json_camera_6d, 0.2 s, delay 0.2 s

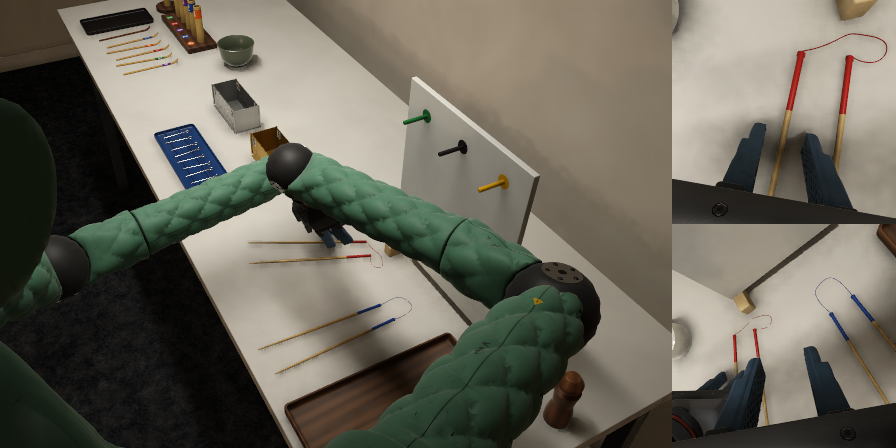R 15 10 1297, 44 50 75, 15 78 -61, 36. L -14 27 1511, 35 69 63, 3 67 -74, 33. Camera 1044, 2 -75 -66
{"right": {"position": [0.015, 0.010, 1.297], "rotation": [0.887, -0.378, -0.264, 0.150, 0.778, -0.611], "gripper": 0.036}, "left": {"position": [-0.014, 0.027, 1.511], "rotation": [0.937, -0.278, -0.214, 0.029, 0.668, -0.744], "gripper": 0.033}}

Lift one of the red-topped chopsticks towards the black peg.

{"right": {"position": [0.015, 0.010, 1.297], "rotation": [0.887, -0.378, -0.264, 0.150, 0.777, -0.611], "gripper": 0.036}, "left": {"position": [-0.014, 0.034, 1.518], "rotation": [0.936, -0.279, -0.214, 0.029, 0.668, -0.743], "gripper": 0.033}}
